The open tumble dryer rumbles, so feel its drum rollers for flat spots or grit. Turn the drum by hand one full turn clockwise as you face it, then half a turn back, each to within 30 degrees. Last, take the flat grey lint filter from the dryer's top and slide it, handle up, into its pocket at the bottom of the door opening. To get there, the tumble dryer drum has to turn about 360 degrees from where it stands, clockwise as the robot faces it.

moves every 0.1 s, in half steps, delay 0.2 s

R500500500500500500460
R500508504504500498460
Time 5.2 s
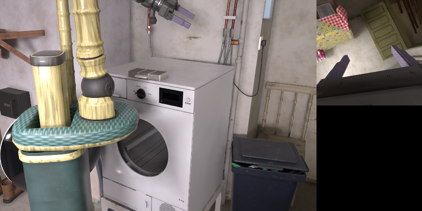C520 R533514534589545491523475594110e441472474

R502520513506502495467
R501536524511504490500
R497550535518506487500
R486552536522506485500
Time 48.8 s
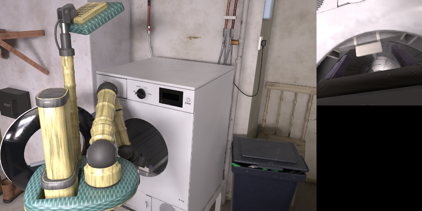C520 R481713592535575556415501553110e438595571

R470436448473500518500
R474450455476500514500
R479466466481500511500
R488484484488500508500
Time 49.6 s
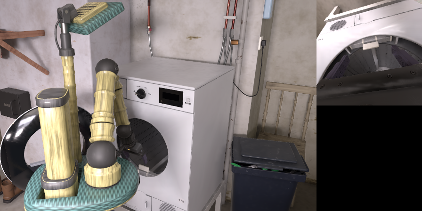C520 R473697579523590537415500552110e442568553

hold
hold
hold
hold
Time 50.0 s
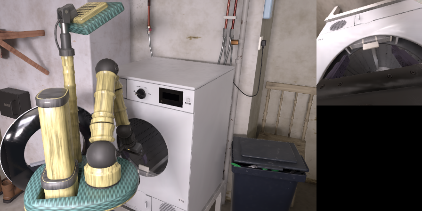C520 R473697579523590537415500552110e443568553

hold
hold
hold
hold
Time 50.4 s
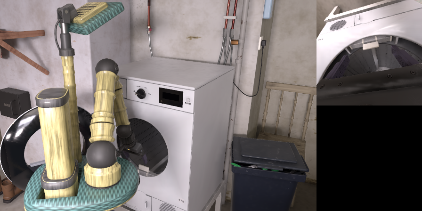C520 R473697579523590537415500552110e443568553

hold
hold
hold
hold
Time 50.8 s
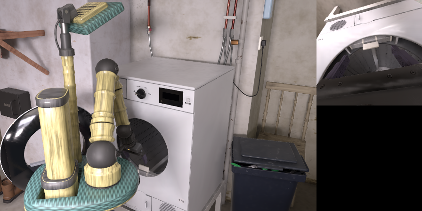C520 R473697579523590537415500552110e443568553

hold
hold
hold
hold
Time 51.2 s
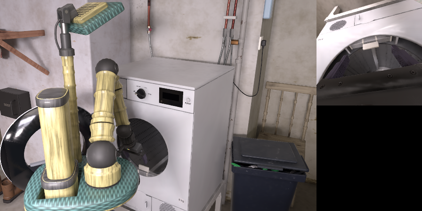C520 R473697579523590537415500552110e443568553

done
